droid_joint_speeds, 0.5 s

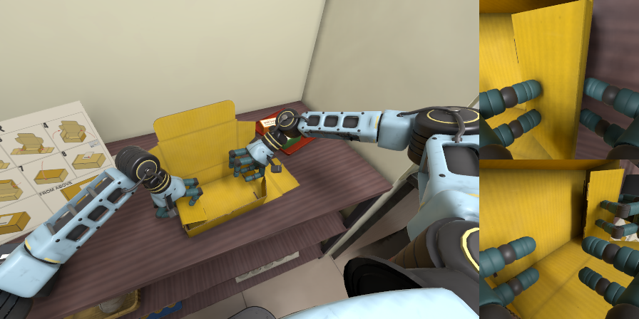R joints 84 65 -105 94 -42 53 95, 471 -190 87, 2 75 -66, 1 66 75, 40, tips 19 -28 113, 19 28 112, -19 28 113, -19 -29 113. L joints 54 17 -64 89 -117 87 152, 463 -19 46, 0 -27 -96, -2 96 -27, 34, tips 18 27 111, 19 -23 106, -19 -26 110, -19 28 112. Torso joints 676. Base. Camera 118 -39 575, 62 -28 -74, -42 -91 0

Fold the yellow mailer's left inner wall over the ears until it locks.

[-0.01, 0.01, 0.00, 0.00, 0.01, 0.00, -0.02, 0.64, 0.000, 0.000, 0.000, 0.000, 0.000, 0.000, 0.000, 0.000, 0.000, 0.000, 0.002, -0.002, 0.01, -0.02, -0.01, -0.01, -0.01, 0.01, 0.01, 0.83, 0.000, 0.000, 0.000, 0.000, 0.000, 0.000, 0.000, -0.002, 0.000, 0.000, 0.003, 0.000, 0.002, 0.000, 0.000, 0.002]
